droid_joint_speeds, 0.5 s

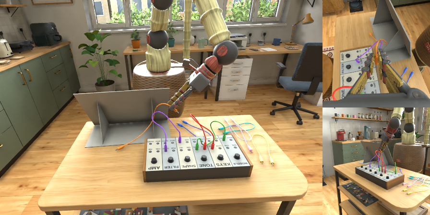R joints -23 22 32 86 -36 69 -36, 542 52 222, -12 -64 -76, -99 17 1, 10. Torso joints 246. Base. Camera 1210 -8 576, -88 1 -48, 3 100 -4

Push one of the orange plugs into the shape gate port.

[-0.26, 0.93, -0.15, -0.71, -0.31, 0.80, 0.22, 0.95, 0.000, 0.000, 0.000, 0.000]
